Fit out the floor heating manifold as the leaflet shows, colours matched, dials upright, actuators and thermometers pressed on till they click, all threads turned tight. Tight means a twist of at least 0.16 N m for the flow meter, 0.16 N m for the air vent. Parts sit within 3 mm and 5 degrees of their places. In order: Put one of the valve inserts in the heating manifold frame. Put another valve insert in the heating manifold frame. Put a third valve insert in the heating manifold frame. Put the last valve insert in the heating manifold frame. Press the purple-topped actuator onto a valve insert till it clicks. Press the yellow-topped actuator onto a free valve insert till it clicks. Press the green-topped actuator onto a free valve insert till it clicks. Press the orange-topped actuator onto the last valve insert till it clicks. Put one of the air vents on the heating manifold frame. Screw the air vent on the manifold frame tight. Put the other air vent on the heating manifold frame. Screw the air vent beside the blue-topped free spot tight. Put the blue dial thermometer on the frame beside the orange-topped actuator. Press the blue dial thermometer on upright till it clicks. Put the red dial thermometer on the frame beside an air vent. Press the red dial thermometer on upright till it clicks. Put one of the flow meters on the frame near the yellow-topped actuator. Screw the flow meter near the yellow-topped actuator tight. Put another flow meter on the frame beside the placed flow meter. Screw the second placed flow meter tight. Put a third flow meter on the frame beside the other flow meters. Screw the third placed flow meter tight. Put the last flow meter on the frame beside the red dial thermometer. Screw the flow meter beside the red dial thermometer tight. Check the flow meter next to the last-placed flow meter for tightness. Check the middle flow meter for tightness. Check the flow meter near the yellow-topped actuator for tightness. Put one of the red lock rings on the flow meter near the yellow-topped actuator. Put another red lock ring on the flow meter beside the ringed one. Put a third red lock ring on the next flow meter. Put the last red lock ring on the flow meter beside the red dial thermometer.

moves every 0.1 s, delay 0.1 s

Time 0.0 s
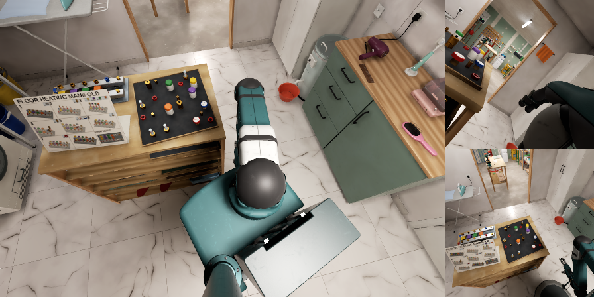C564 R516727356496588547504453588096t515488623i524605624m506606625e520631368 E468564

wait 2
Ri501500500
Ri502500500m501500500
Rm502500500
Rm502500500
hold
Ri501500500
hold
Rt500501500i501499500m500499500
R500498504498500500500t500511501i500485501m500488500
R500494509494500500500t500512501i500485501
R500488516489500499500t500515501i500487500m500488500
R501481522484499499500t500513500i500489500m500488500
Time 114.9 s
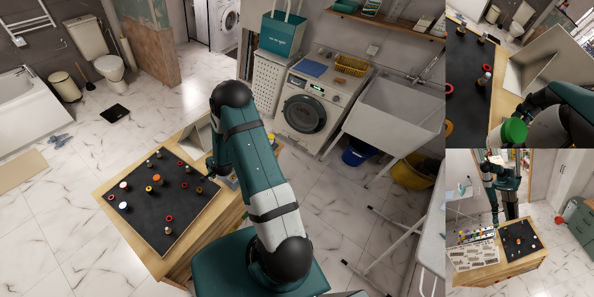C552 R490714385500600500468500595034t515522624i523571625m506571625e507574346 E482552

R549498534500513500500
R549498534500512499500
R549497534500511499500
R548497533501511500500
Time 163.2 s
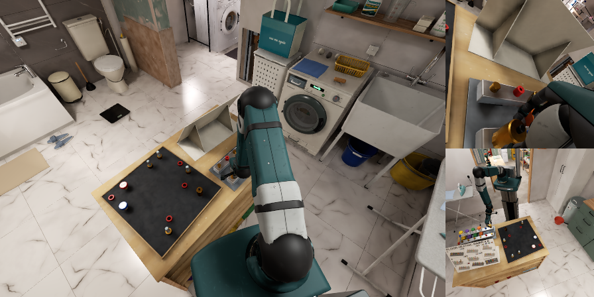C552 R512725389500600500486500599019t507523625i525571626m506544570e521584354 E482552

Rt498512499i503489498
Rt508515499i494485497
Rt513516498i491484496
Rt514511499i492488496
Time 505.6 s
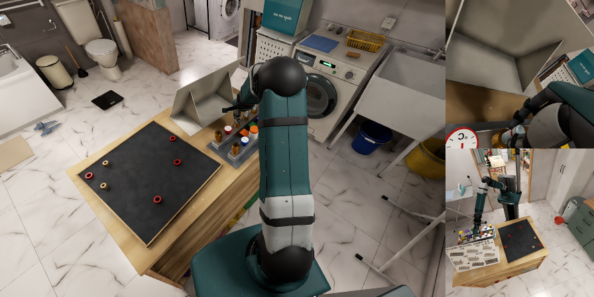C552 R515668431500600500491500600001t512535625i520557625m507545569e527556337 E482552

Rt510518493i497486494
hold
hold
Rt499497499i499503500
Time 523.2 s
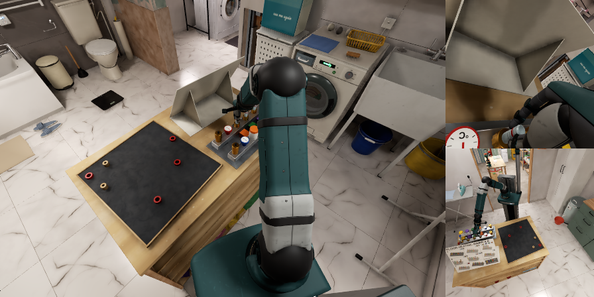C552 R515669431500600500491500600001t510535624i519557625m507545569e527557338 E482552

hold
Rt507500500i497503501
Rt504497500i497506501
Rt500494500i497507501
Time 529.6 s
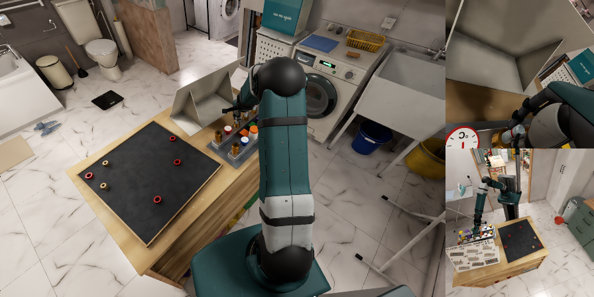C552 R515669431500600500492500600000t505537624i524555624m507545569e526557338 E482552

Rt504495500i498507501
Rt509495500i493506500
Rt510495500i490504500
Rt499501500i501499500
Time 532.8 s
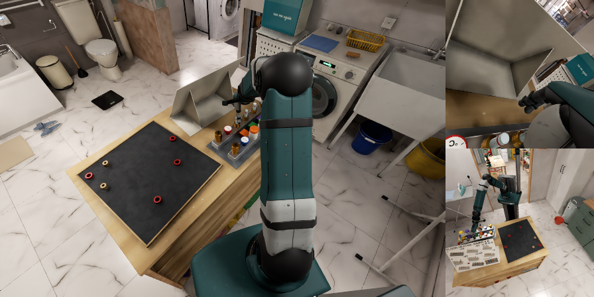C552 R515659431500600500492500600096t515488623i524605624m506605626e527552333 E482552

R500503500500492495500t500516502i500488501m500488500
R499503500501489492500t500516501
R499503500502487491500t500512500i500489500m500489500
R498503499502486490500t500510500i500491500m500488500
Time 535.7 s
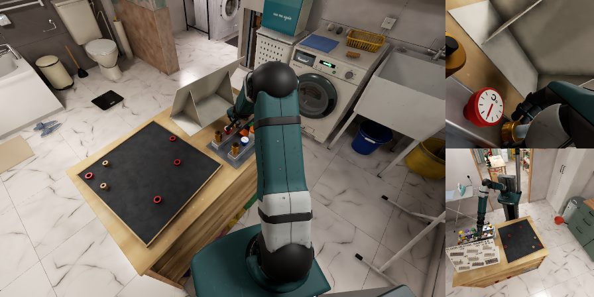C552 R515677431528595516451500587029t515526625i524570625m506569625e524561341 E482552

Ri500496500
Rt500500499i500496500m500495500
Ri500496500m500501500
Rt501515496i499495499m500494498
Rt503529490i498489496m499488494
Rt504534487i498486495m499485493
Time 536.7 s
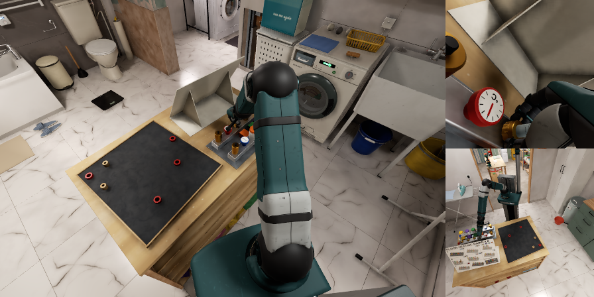C552 R515677431525596513455500589021t514529624i523566625m506565624e525561341 E482552

R501499501497512508500t506536484
R502499501497513509500t507536484
R502500501497513509500
R502500501497514510500
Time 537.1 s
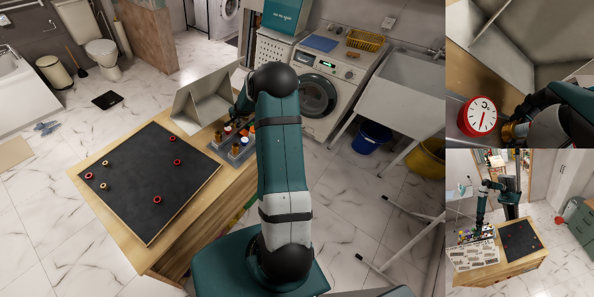C552 R515677431515599505470500596020t511530624i524565625m507565624e525561341 E482552

R502500501498514510500t511536484m498483493
R503500501498515510500
R503500501499515510500
R503500501499515510500t513536484
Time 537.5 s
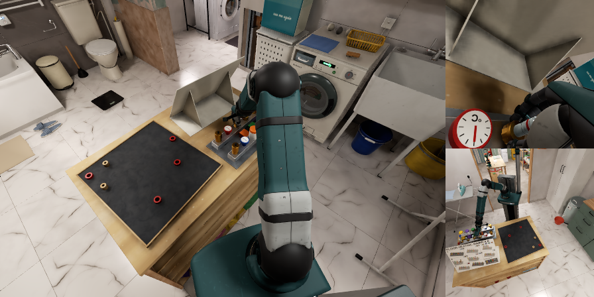C552 R515677431501600500490500600019t509530623i524565624m506565624e526561341 E482552

R503500500500514510500
R502501500500514510500t515536483
R503501500501514510500
R503501500501514510500
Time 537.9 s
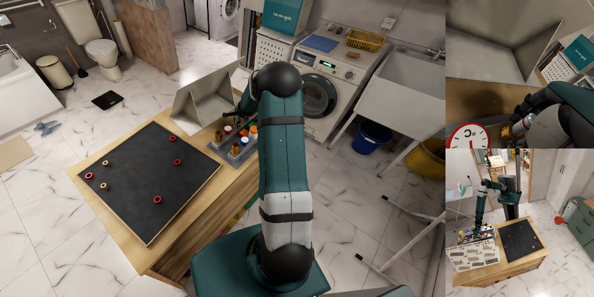C552 R515677431489599500508500600019t510531623i524565624m506565624e527561341 E482552

R503502500502513510500
R503502500502513510500
R503502500502512509500t516535483i496483494
R502502500502510507500
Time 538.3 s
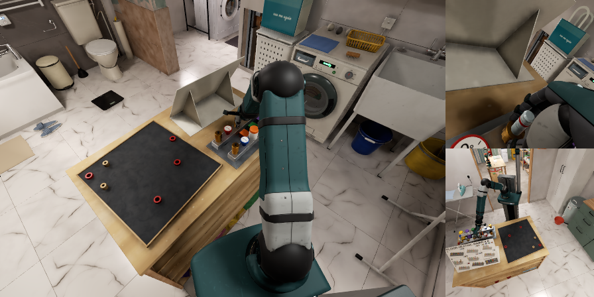C552 R516677431476597506525500597019t510531623i525565625m506566624e528561341 E482552

R502502500
hold
hold
Rt516535483
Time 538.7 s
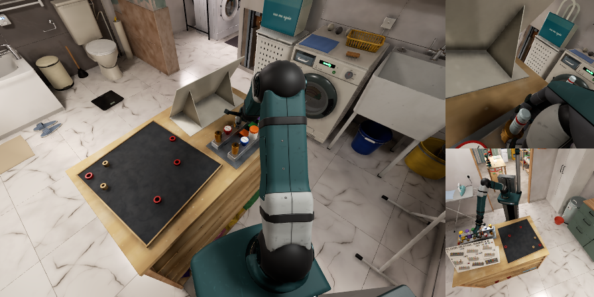C552 R516677431472596509531500595019t512531623i523566625m506565625e528560341 E482552

R500500501500500500500
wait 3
Rt511522492i498488496m500490496
Rt502504499i500498499m500498499
Rt500498500i500502500m500502500
Rt500496500i500504500m500504500
Rt502491500i500508500m500508500
R500501500t503488500i500510500m500512500
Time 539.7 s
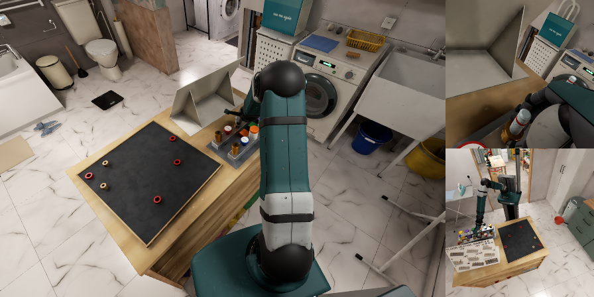C552 R516677431472596509531500595026t511527623i523569625m505568625e528560341 E482552

Rt503490500i500505500m501507500
R500500500t502496501m501503501
R501494501m501501501
R501482501t501501501i500499500
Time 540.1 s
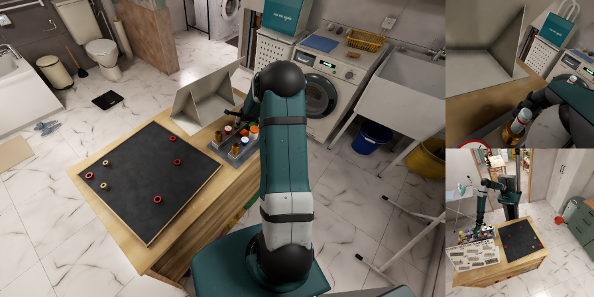C552 R516677431472596509531500595043t514517624i523576625m506575625e528560340 E482552

R502468502m500502500
R504457506499499498500m500502500
R505458508498496496500
R505471509498491492500m500499500
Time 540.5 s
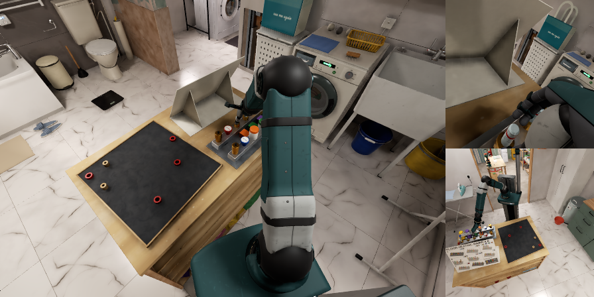C552 R517663433473596508530500595043t515518625i523576625m507576625e529553334 E482552

R505484509498488490500
R505494508497486489500
R504498507498486489500
R503500506499485489500
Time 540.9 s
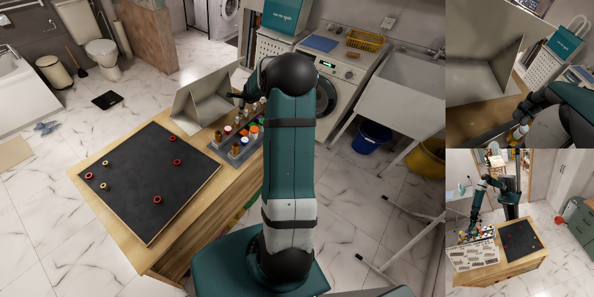C552 R520657435487599501514500599042t515518625i523576625m507575625e529554335 E482552

R503500506499485489500
R503501505500485489500
R503502505501486489500
R502502505501486489500
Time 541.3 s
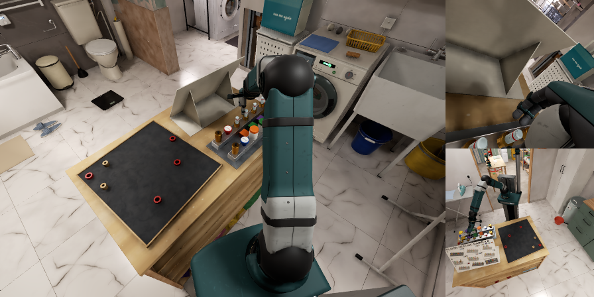C552 R522658438504600500490500600042t515518625i523576625m507575625e529556336 E482552

R503502505501486489500
R503503505502485489500
R504505505503486489500
R505508506504486489500
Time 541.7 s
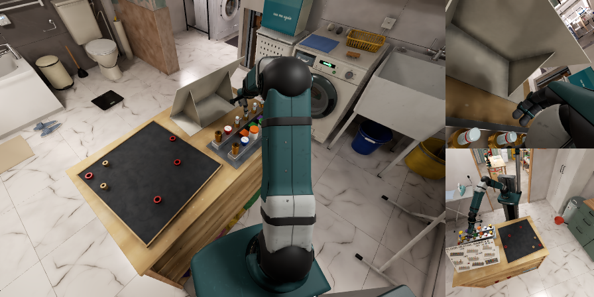C552 R523659440518598505472500596042t515518625i523576625m507575625e529557338 E482552

R506516507504488490500
R507530508503492493500
R506539507502496496500
R503538504
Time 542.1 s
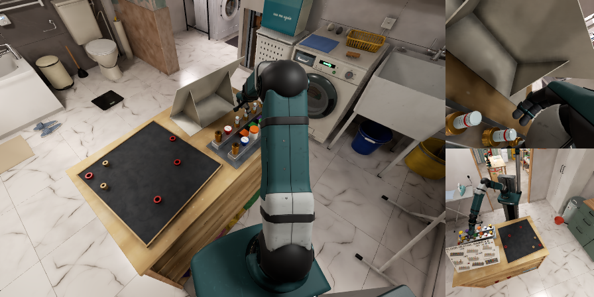C552 R526670444529595513458500591042t515518625i523576625m507575625e529564343 E482552

R501528501
R500514499500500500500
hold
hold
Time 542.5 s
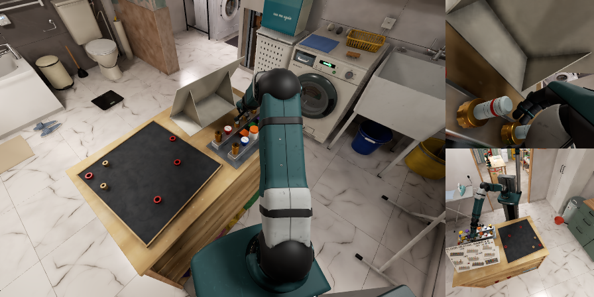C552 R527677444529595513458500591042t515518625i523576625m507575625e529568346 E482552

R500500500t500504500i500497500m500496500
Rt500506500i500496500m500495500
Ri500496500m500495500
Rt500505500i500496500m500495500
Rt500505500i500496500m500495500
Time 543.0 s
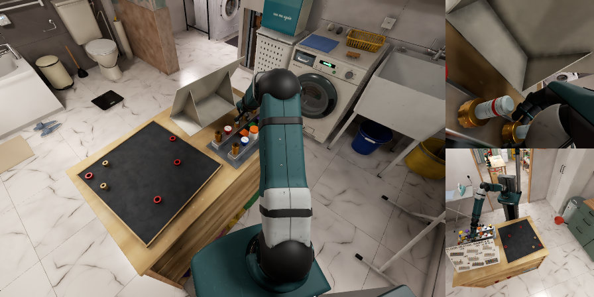C552 R527677444529595513458500591032t515523625i523572625m507570625e529568346 E482552

Rt500505500i500496500m500495500
Rt500505500i500496500m500495500
Rt500501499i500496500m500500499
Ri500496500m500500499
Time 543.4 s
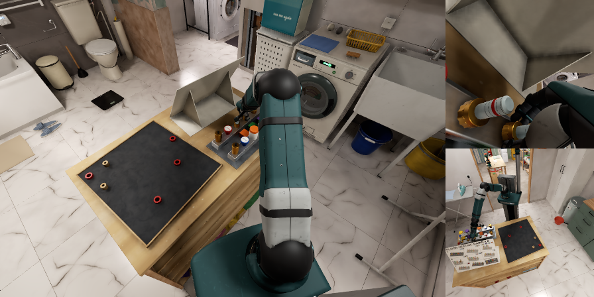C552 R527677444529595513458500591025t515526624i524567625m507567625e529568346 E482552

Rt501513497i500496499m499493498
Rt502525492i499491497m499487496
Rt503529490i498488496m499485495
hold
R500499501499504503500m500486494
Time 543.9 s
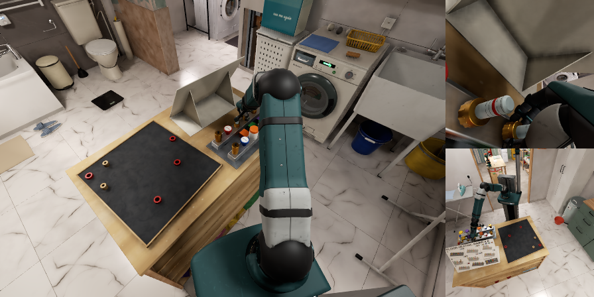C552 R527677444529595513458500591021t515529624i524566625m506565625e529568346 E482552

R501499501498508506500
R502499501497511508500t503529489i499488496m500485494
R502499501497512509500t505533486i498486495m499484493
R502499501497513509500t506536484i498485495m499482492
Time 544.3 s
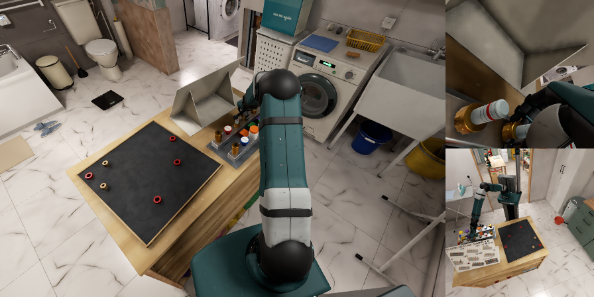C552 R526677444520598506470500595021t512529624i524564625m507565625e530568347 E482552

R503499501498513510500t508538483i497485495m499481492
R503499501498514510500m499481491
R503499501499514510500t511538483
R504499500499514510500
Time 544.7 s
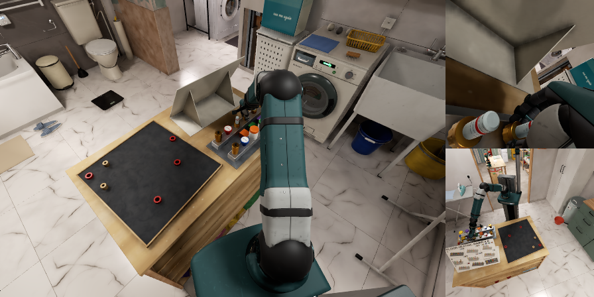C552 R526677444509600501487500599020t510529624i524564625m507566625e531569347 E482552

R504499500500515510500
R504500500500515510500
R504499500501515510500t514538482
R504500499501514510500
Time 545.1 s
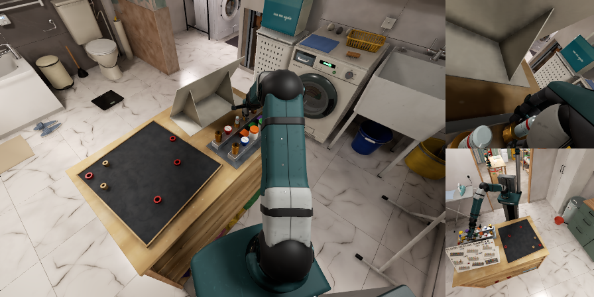C552 R527677444495600500506500600020t508530624i524564625m507566625e532569347 E482552

R504500499501514510500
R503500499502514510500t516537483i497483494
R503500499503513510500
R503500499503512509500
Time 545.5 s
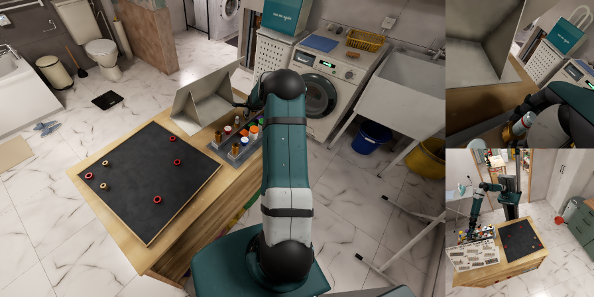C552 R527677444481598505526500597019t508531623i524565625m507566625e532568346 E482552

R502500499503512509500t518536483i497483493m499480491
R502501499502508506500
R501500500501504503500t519536483i497482493
hold
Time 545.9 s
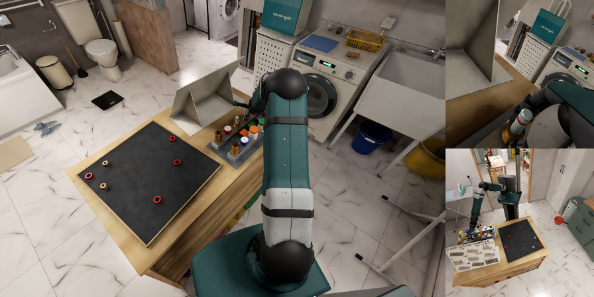C552 R527677444473596512538500593019t508531623i524565625m508566625e533567346 E482552

Rt520536483
hold
Rt521537482
hold
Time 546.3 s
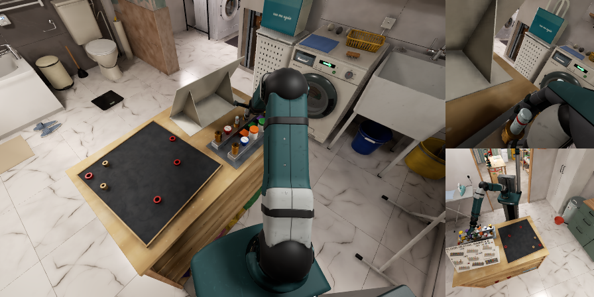C552 R527677444473595512538500592019t509531623i524565625m508566625e533567346 E482552

R499500500
Rt518536483
Rt511518494i498491497m498490496
Rt500499500i500501500m500501500
Rt500498500i500502500m500502500
Rt501496500i500504500m501504500
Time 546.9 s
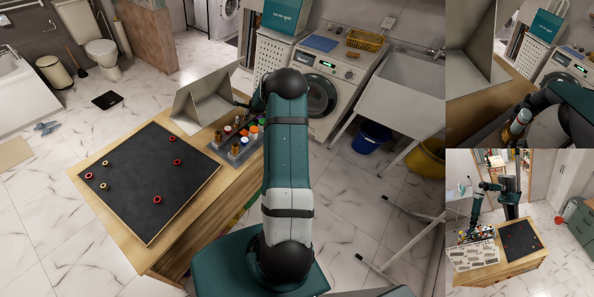C552 R527677444473595512538500592022t508529623i525566625m507567625e533567346 E482552

Rt503488500i500511500m500511500
Rt506487500i499511500m499511499
Rt505491501i499505500m499506500
R501500500t504498501m499500500
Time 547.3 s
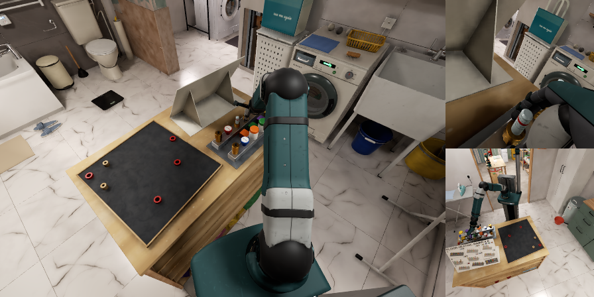C552 R527677444472595512538500592043t512518624i524577625m507576625e533567346 E482552

R502491501
R502478501t501502500m499499500
R503463503499499499500
R505453506499498498500
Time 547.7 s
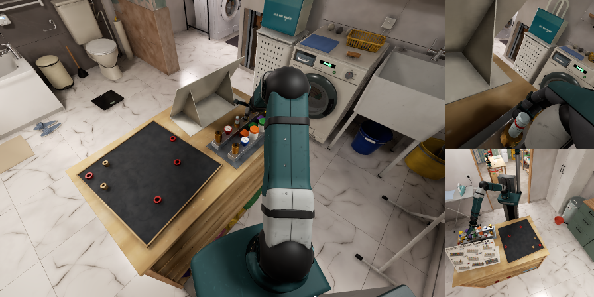C552 R528669444473596511538500592042t515518624i524576625m506575625e533563343 E482552

R506458508498494495500
R505472509497490492500
R505487509496487489500
R504494509497486489500
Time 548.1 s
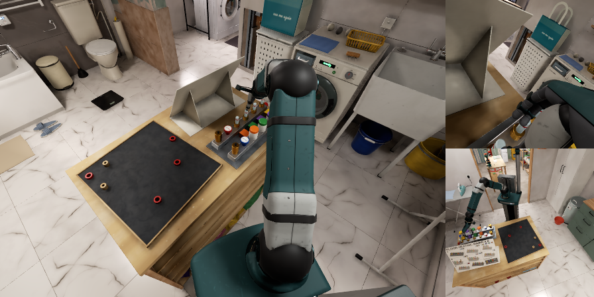C552 R530657447480598506529500596042t515518624i524576625m506575625e534560341 E482552

R504497507497486489500
R503498506498485489500
R503499506499485489500
R503500506500485489500
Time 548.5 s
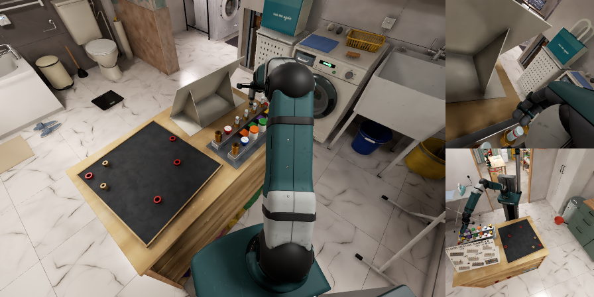C552 R533656450498600500506500600042t515518624i524576625m506575625e534563343 E482552

R503501505500485489500
R503501505500486489500
R503502505501486489500
R503503505502486489500
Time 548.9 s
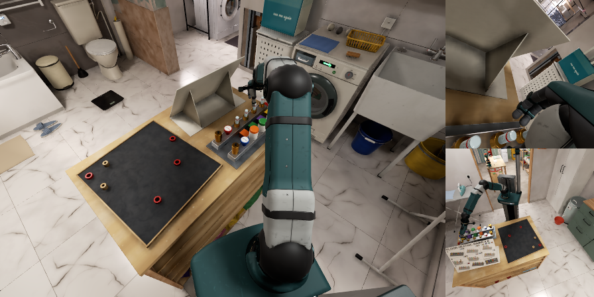C552 R534656452511599501487500599042t515518624i524576625m506575625e534565344 E482552

R504507506503486489500
R505511507503486489500
R506524508503489490500
R507539507502493494500
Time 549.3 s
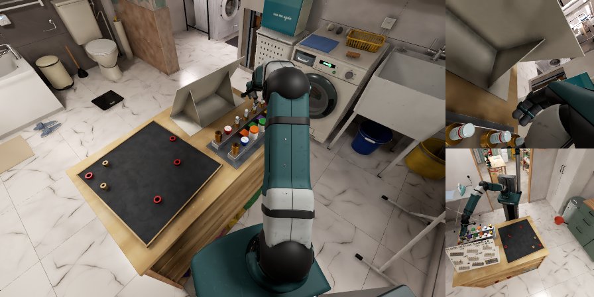C552 R536660455526596509468500595042t515518624i524576625m506575625e534568347 E482552

R506544505501497497500
R503537503
R500524500
hold
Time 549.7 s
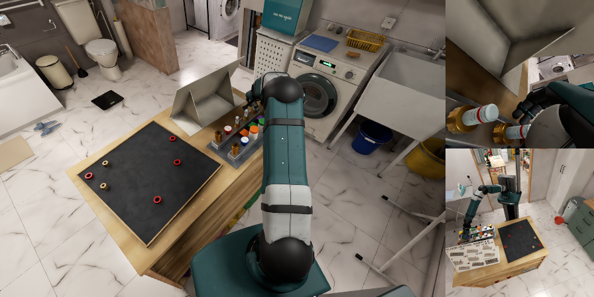C552 R538676457530595511464500593042t515518624i524576625m506575625e534577352 E482552

R500502500
hold
R500500500t500501500m500499500
Rt500504500i500496500m500495500
hold
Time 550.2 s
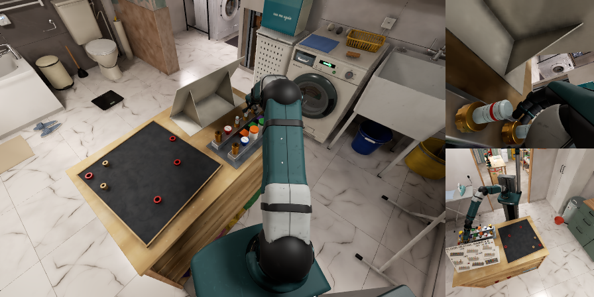C552 R538677457530595511464500593041t515519624i524575625m506575625e534577352 E482552

Rt500504500i500496500m500495500
Rt500504500i500496500m500495500
Rt500504500i500496500m500495500
Rt500504500i500496500m500495500
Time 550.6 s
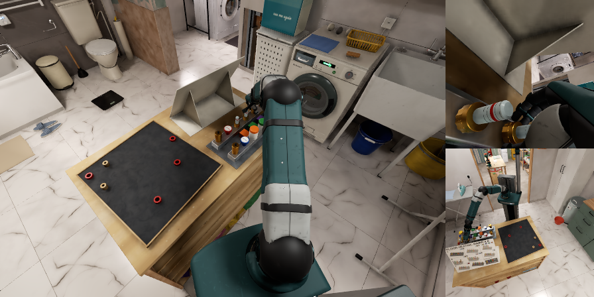C552 R538677457530595511464500593030t515523624i524570625m506568625e534577352 E482552

Rt500504500i500496500m500498500
Rt500504500i500496500m500501500
Rt500499500i500495500m500501500
Rt501508498i500497499m500494498
Rt502522493i499490497m500488496
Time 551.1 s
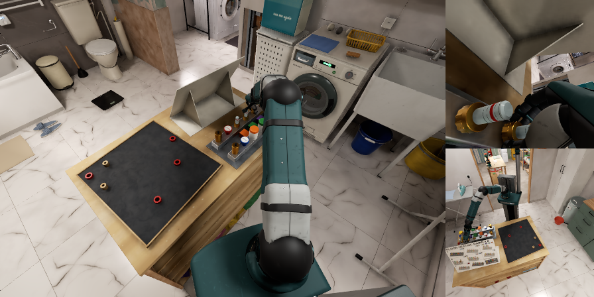C552 R538677457530595511464500593025t515526624i524566626m506567626e534577352 E482552

Rt502523493m500488496
R501500500499503502500t503524491i498489496m500488495
R501499501498507505500t503525491i498488496m499487495
R502499501498510508500t503527490i498487496m499485494
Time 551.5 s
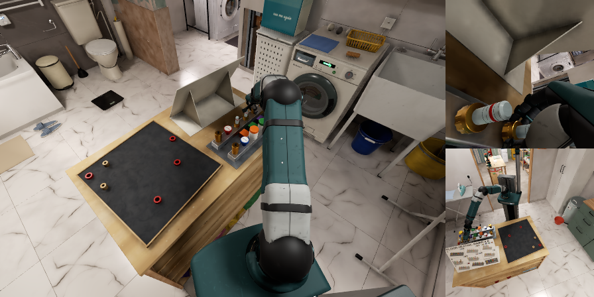C552 R538677457526596508470500595021t514529624i524565625m506565625e534578352 E482552

R502499501498512509500t504529489i497486496
R502499501498513510500t506533487i497485495m499483493
R503500501498513510500t508536484i497484494m499481492
R504500500499513510500t509537484i497484494
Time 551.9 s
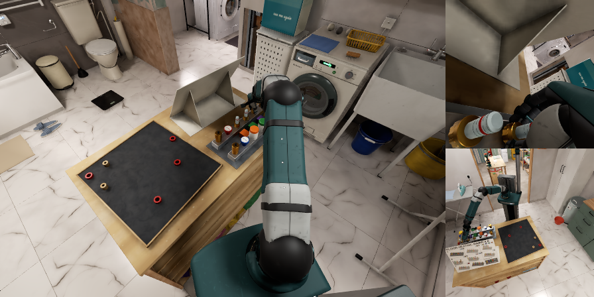C552 R538677457515599502485500599020t511529624i524564625m505565625e535579353 E482552

R504499500499514510500
R504499500500514510500
R504500500500515510500
R504500500501515510500t511537484
